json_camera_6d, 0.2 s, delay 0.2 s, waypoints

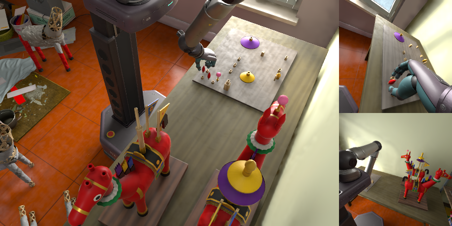R 163 -221 1311, 0 57 82, 87 -41 29, 30, tips 15 24 124, 24 69 125, 6 69 125, -10 40 66, -21 39 60. Base. Camera 1672, 0 -58 -81
{"arm": {"position": [0.163, -0.221, 1.311], "rotation": [-0.499, -0.710, 0.497, 0.867, -0.408, 0.287], "gripper": 0.030, "thumb": [0.015, 0.024, 0.124], "index": [0.024, 0.069, 0.125], "middle": [0.006, 0.069, 0.125], "ring": [-0.010, 0.040, 0.066], "little": [-0.021, 0.039, 0.060]}, "base": [0.000, 0.000, 0.000]}

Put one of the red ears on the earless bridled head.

{"arm": {"position": [0.162, -0.215, 1.319], "rotation": [-0.498, -0.712, 0.494, 0.867, -0.410, 0.283], "gripper": 0.030, "thumb": [0.015, 0.024, 0.124], "index": [0.024, 0.070, 0.125], "middle": [0.007, 0.069, 0.125], "ring": [-0.010, 0.040, 0.066], "little": [-0.021, 0.039, 0.060]}, "base": [0.000, 0.000, 0.000]}
